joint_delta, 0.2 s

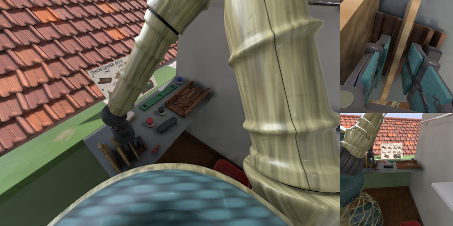R joints 136 -8 56 125 -60 -36 68, 402 190 61, -1 2 -100, 57 -82 -2, 28. Torso joints 642. Base. Camera 128 -4 608, 66 -3 -75, -5 -100 0

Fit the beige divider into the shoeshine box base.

R500500500500500500499472 B500500500
